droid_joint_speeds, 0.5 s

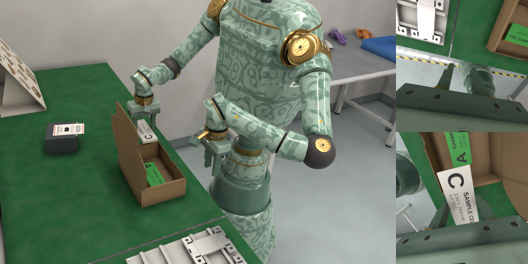R joints 39 15 -46 95 91 -140 15, 434 -105 133, 0 0 -100, 100 -3 0, 56. L joints 37 51 -47 124 107 -129 103, 353 247 181, -1 0 -100, -1 -100 0, 36. Torso joints 428. Base. Camera 869 977 880, -45 -71 -54, -87 49 7

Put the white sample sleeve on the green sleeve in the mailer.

[0.23, -0.61, -0.20, -0.76, -0.47, 0.41, -0.20, 0.58, 0.00, 0.00, 0.00, 0.00, 0.00, 0.00, 0.00, 0.67, 0.000, 0.000, 0.000, 0.000]
